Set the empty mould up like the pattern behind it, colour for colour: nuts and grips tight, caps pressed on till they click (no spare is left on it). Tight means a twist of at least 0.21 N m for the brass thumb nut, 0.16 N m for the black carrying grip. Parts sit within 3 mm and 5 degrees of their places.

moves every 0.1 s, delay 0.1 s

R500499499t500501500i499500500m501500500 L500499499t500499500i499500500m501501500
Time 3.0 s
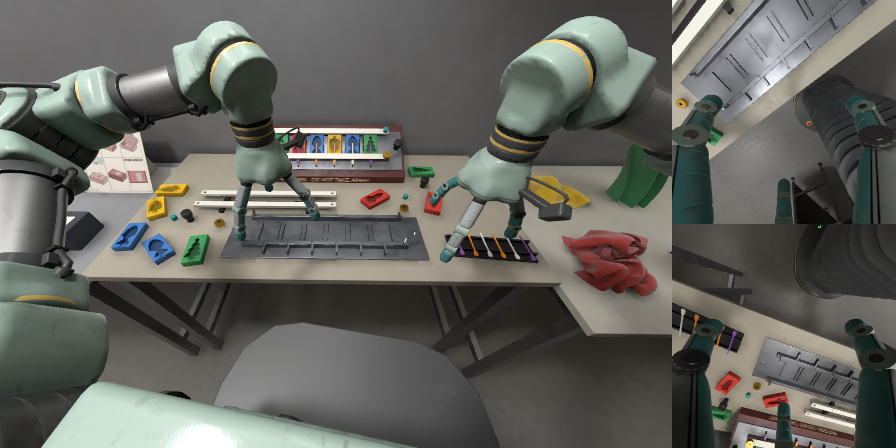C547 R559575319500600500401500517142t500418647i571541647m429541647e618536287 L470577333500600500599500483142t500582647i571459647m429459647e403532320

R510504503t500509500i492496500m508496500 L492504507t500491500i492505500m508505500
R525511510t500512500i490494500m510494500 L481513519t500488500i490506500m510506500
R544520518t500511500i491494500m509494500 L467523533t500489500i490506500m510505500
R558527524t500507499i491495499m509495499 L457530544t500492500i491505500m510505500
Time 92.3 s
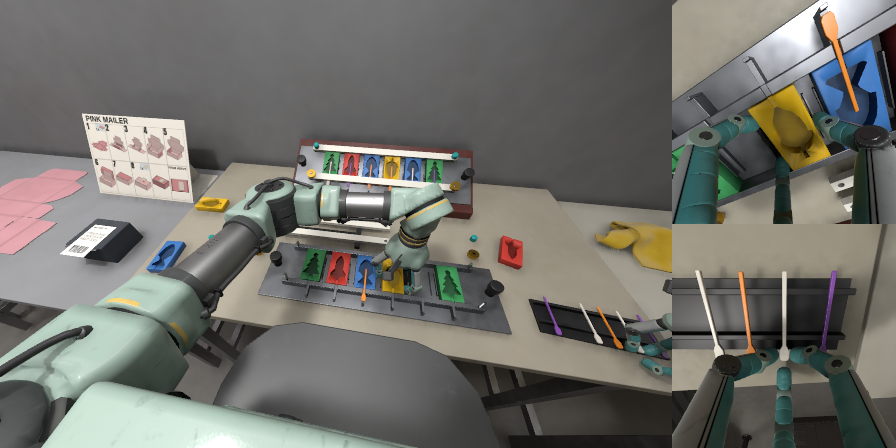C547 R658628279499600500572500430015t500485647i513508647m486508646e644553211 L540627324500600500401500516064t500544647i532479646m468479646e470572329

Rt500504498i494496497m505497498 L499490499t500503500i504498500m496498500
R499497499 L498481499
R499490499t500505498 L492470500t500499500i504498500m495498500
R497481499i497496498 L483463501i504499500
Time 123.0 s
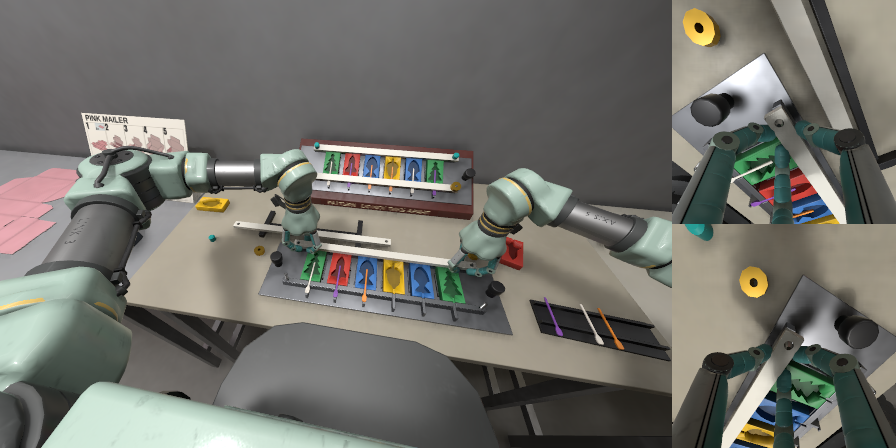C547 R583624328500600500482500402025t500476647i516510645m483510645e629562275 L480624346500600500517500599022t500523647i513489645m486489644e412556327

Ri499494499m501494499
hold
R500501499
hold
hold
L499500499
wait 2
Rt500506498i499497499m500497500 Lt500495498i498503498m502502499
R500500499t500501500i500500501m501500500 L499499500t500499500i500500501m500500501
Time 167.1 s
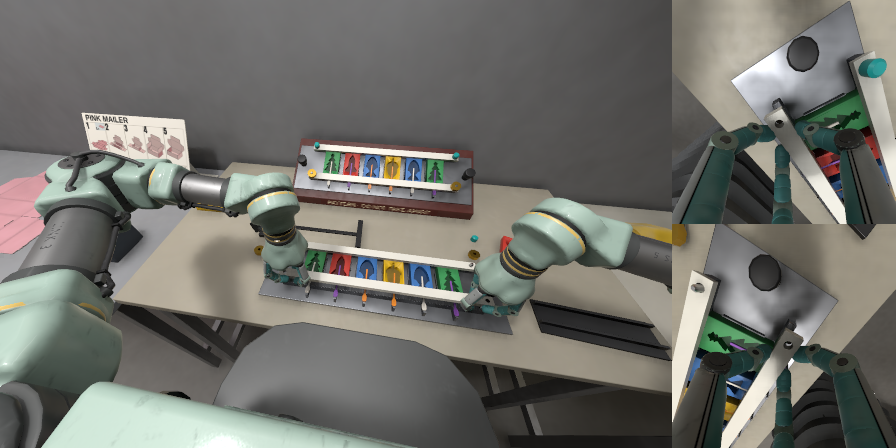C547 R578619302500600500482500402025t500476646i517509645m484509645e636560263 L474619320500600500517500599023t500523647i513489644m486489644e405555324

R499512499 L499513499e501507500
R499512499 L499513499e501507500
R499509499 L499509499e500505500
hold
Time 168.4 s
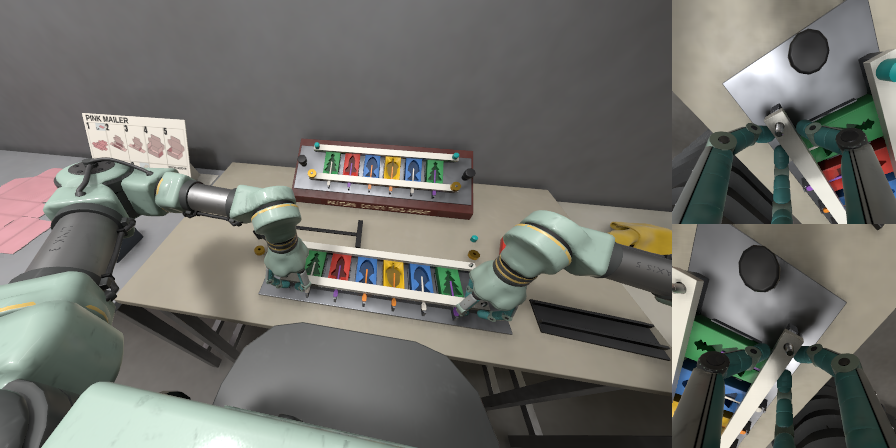C547 R578624302500600500482500402029t500473646i518511645m482511645e636563262 L474624320500600500517500599026t500525647i514488644m485488644e405558324

R508462514t500498500i506504501 L490455507500495500500t500504500i509498502m492498502
R517465534 L475457522500484500500
R526474553 L458465538500472500500i504499501m496499501
R533485568i502501501 L445479551500463499500i503499501
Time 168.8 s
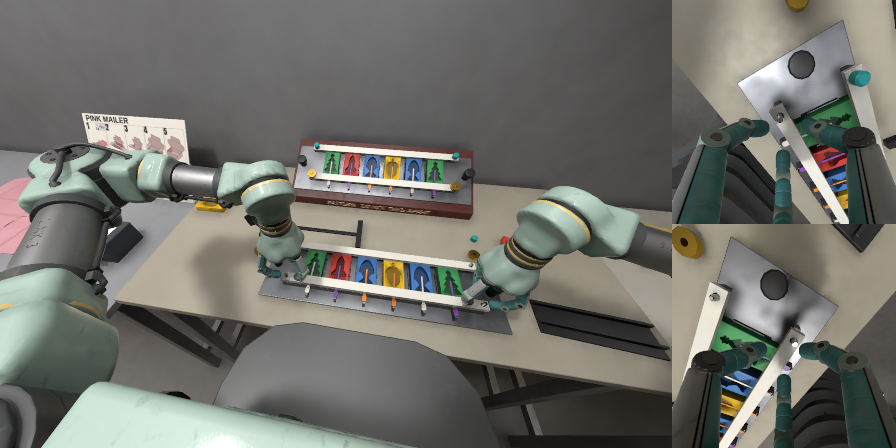C547 R580614306500600500482500402042t500470646i525514646m475514646e636557264 L472612323500600500511500599041t500530646i524485645m476485646e402550322

R536493575m499501500 L438489557500459499500
R537497576 L440496555500461500500m499500500
R538499576 L447498548500465500500
R539501574 L464499532500476501500
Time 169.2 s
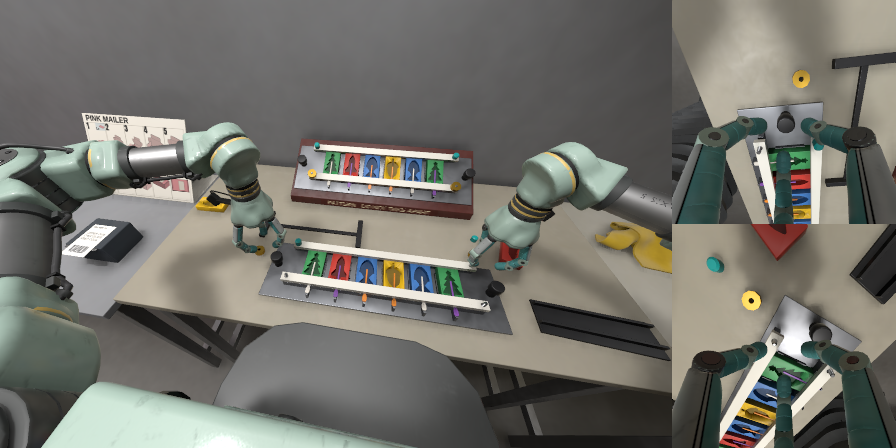C547 R592610329499600499482499402044t500470646i526515647m474515646e633554271 L454607340501600500469500595044t500530646i526485646m475485646e389548313

R538505571 L480499516
R531518558
R522530541
R512530522
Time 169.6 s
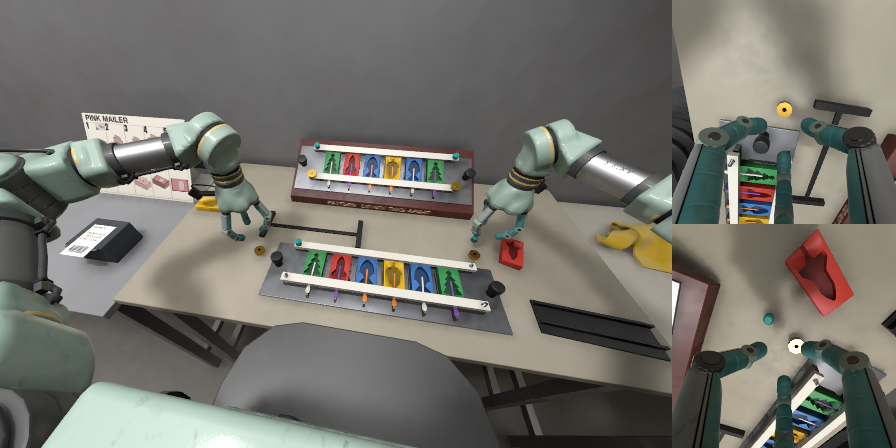C547 R604612352499600499482499402045t500470646i526515647m474515646e623552284 L445607348500600499450501587044t500530646i526485646m474485646e386548310

R506520509
hold
hold
hold
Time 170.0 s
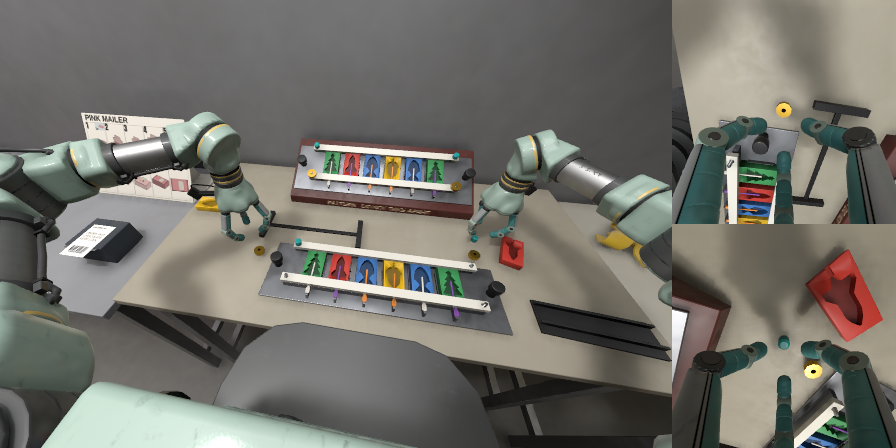C547 R607620358500600500482500402045t500470646i526515647m474515646e619556288 L445607348500600500450500587044t500530646i526485646m474485646e385548310

hold
L519500492t500496500i496502500m504502500
L539502483
L561503473i496503500
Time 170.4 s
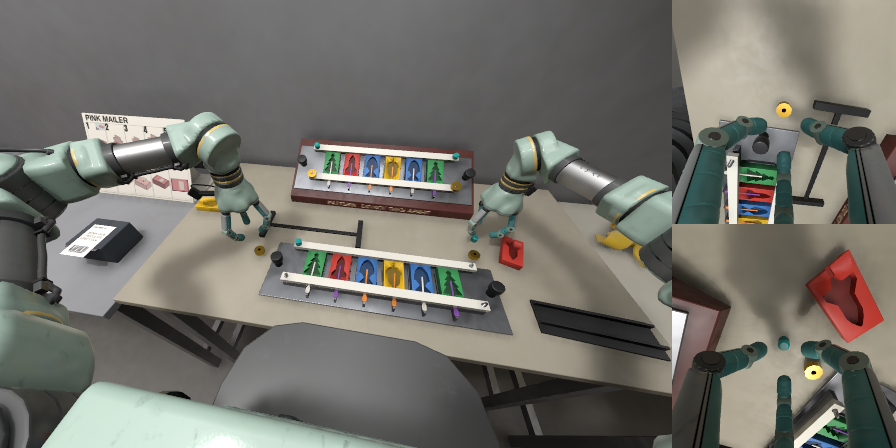C547 R607620358500600500482500402045t500470646i526515647m474515646e619557288 L446607348500600500450500587043t500529646i526485646m475485646e386548310

L573504468t500496500i496503500m504502500
L579505465i496503500m503502500
L580505465t500496500i496502500m503502500
L580505464t500496500i496502500m504502500
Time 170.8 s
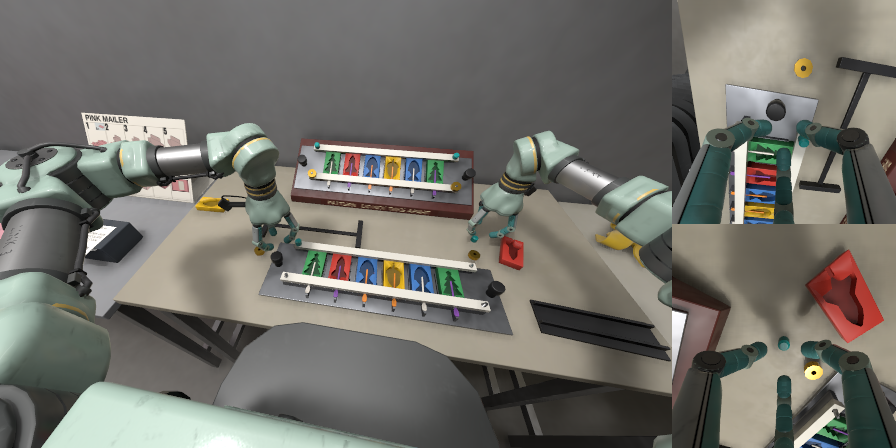C547 R607620358500600500482500402045t500470646i526515647m474515646e619557288 L467609339500600500450500587032t500524646i520488646m479488646e399551320

R499498499 L580505464i496502500m503502500
L580505464t500496500i496502500m504502500
L580505464t500496500i496502500m504502500
L580505465i496503500m504502500
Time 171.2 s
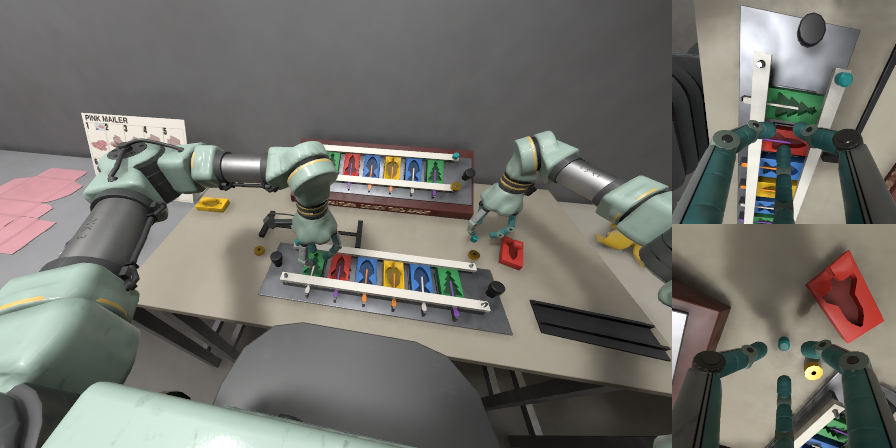C547 R607620358500600500482500402045t500470646i526515647m474515646e619557288 L493611327499600500450500587022t500520646i516491647m483490646e423554331

L578506465t500496500i496503500m504503500
L569508469t500496501i496503500m504503500
L556510474t500496501i496502500m504503500
L535513483t500496500m504502500
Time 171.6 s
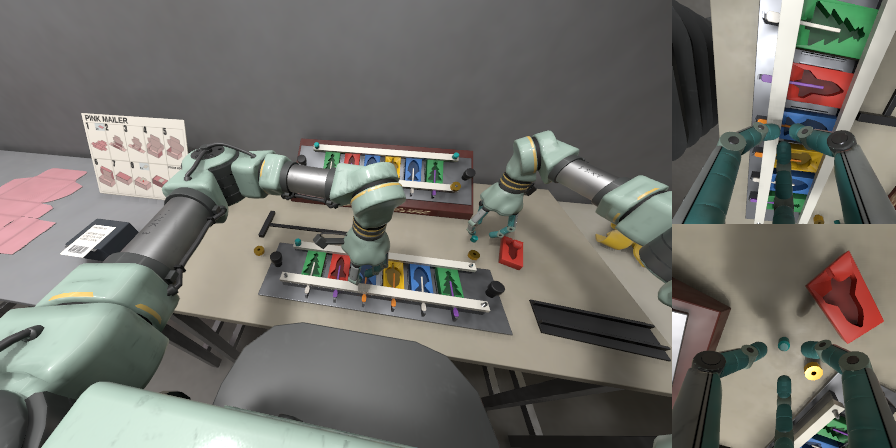C547 R607620358500600500482500402045t500470646i526515647m474515646e619557288 L518613316499600500450500587012t500515646i511494647m488493647e451558334

L516515491t500497498i496502498m504502498
L504516497t500494497i492505496m508504496
L499513499t500499500i498501499m502501499
L499509499t500497499i496502498m504502498
